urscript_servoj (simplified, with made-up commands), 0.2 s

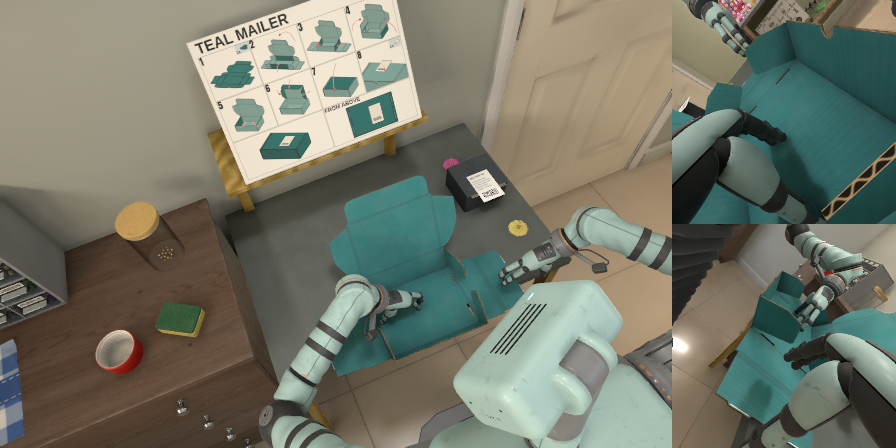R joints 17 70 -14 117 124 -72 -35, 396 -249 815, 2 16 -99, 16 97 16, 81, tips 13 -11 103, 18 89 104, 4 90 105. L joints 48 37 -41 105 96 -83 -9, 446 43 772, 0 -3 -100, -2 100 -3, 81, tips 13 10 104, 17 -84 106, 4 -90 104. Torso joints 179. Base. Camera 41 224 1876, 54 -10 -84, -35 -93 -12
right: servoj([0.2972, 1.2200, -0.2395, 2.0440, 2.1648, -1.2500, -0.6118])
right: rq_move(0)
right: set_thumb([0.013, -0.011, 0.103])
right: set_index([0.018, 0.089, 0.104])
right: set_middle([0.004, 0.090, 0.105])
left: servoj([0.8370, 0.6413, -0.7199, 1.8255, 1.6757, -1.4466, -0.1624])
left: rq_move(0)
left: set_thumb([0.013, 0.010, 0.104])
left: set_index([0.017, -0.084, 0.106])
left: set_middle([0.004, -0.090, 0.104])
set_torso([0.179])
set_base([0.000, 0.000, 0.0000])

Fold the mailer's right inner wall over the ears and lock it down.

right: servoj([0.0092, 1.1971, -0.0123, 2.0394, 2.3014, -1.2290, -0.8177])
right: set_index([0.018, 0.090, 0.105])
left: servoj([0.8330, 0.6366, -0.7264, 1.8118, 1.6681, -1.4473, -0.1702])
left: rq_move(1)
left: set_index([0.017, -0.088, 0.104])
left: set_middle([0.004, -0.089, 0.105])
set_torso([0.178])
